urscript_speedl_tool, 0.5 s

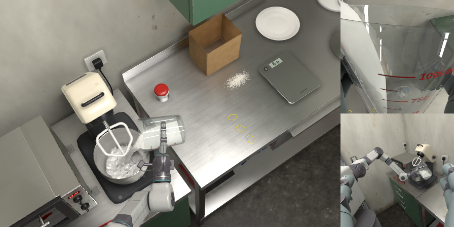R 560 853 396, -100 7 -5, -4 14 99, 126, tips 0 -75 146, 12 74 147, -12 74 147. L -116 1250 585, -2 -13 99, 20 -97 -13, 107, tips 0 61 146, 12 -65 147, -12 -61 147. Camera 1483, -6 88 46, 100 7 0

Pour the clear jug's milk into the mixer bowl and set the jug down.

speedl(in_tool([0.000, 0.000, 0.000, 0.00, 0.00, 0.00]), a=5) # right
rq_move(0) # right
set_thumb([0.000, 0.000, 0.000]) # right
set_index([0.000, 0.000, 0.000]) # right
set_middle([0.000, 0.000, 0.000]) # right
speedl(in_tool([0.016, 0.017, -0.001, -0.05, 0.06, -0.26]), a=5) # left
rq_move(69) # left
set_thumb([0.000, 0.000, 0.000]) # left
set_index([0.000, 0.000, 0.000]) # left
set_middle([0.000, 0.000, 0.000]) # left
